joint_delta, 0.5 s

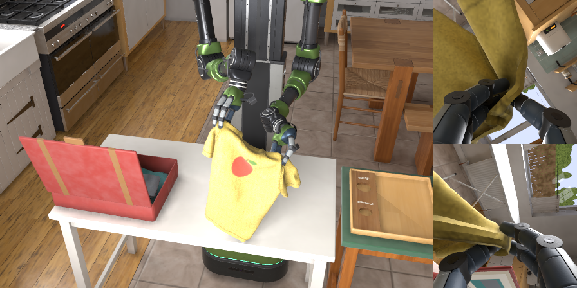R joints -33 16 106 -19 -100 44, 637 -14 459, 90 -24 -36, 33 -17 93, 0, tips 0 -5 144, 12 2 147, -12 3 146. L joints -17 -8 91 -109 -52 -26, 616 194 326, 95 5 -30, 16 76 63, 0, tips 0 6 145, 12 -3 145, -12 -4 147. Torso joints 842. Base. Camera 1862 276 1232, -81 -20 -56, -23 97 -1

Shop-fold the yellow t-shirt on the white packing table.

R577448570575527335500t500528481i500475485m500478488 L511496579473576331500t500469479i500522487m500527484 B500500500
